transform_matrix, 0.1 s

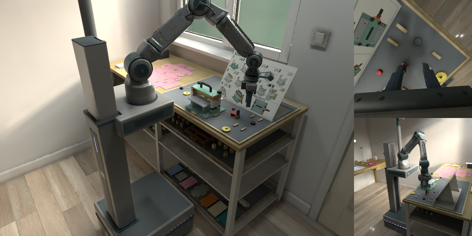R 497 -318 130, -1 0 -100, -75 -66 1, 40. Base. Camera -490 -985 738, 53 67 -52, 78 -63 -2
matrix: 0.657 -0.754 -0.007 0.497 -0.754 -0.657 -0.001 -0.318 -0.004 0.006 -1.000 0.130; gripper: 0.040
base: 0.000 0.000 0.000

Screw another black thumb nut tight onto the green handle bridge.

matrix: 0.880 -0.475 -0.002 0.505 -0.475 -0.880 -0.001 -0.343 -0.001 0.002 -1.000 0.108
